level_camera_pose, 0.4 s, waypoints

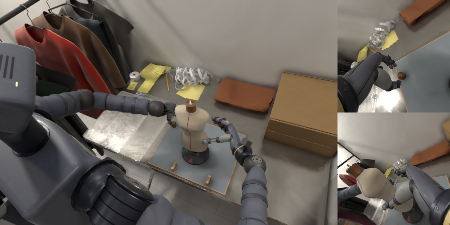R 59 763 536, -89 17 43, 43 0 90, 96, tips 15 -13 123, 21 104 125, 4 107 125, -13 107 121, -28 105 102. L -111 934 743, 0 100 0, -36 0 -93, 46, tips 15 -17 124, 23 -77 126, 7 -78 125, -10 -40 66, -21 -39 59. Base. Camera 1005, -11 76 64, 99 14 0
R515691384411517543543500590096t500500500i500500500m500500500r500500500l500500500 L472733436500600500464500407046t500500500i500500500m500500500r500500500l500500500 B500500500

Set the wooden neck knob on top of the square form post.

R499693391t500499500i500502500 L472744436500600501464501407046i500501500l500500499
